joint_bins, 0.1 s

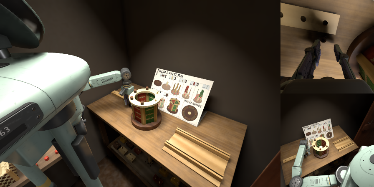R joints -42 88 84 107 90 96 136, 702 -93 54, 0 1 -100, -36 -93 -1, 36. Torso joints 611. Base. Camera -72 -377 631, 83 21 -52, 20 -98 -7

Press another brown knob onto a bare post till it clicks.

128 128 128 128 128 128 128 76 128 128 128 128
